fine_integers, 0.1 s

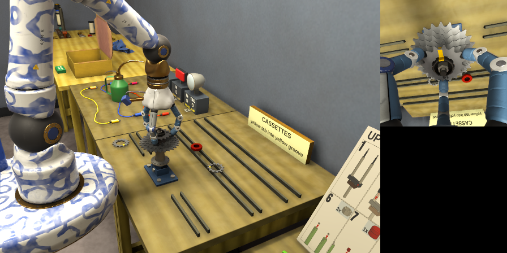R 377 55 150, 0 0 -100, 64 77 0, 67, tips 0 -42 146, 36 21 146, -35 21 146. Base. Camera 75 -716 603, 41 78 -46, 89 -46 2
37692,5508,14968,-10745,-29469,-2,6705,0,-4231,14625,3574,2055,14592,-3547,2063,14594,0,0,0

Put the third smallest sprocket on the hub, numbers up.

37684,5525,14968,-10745,-29475,-11,5263,0,-4031,14625,3372,1855,14592,-3350,1863,14594,-12,11,0
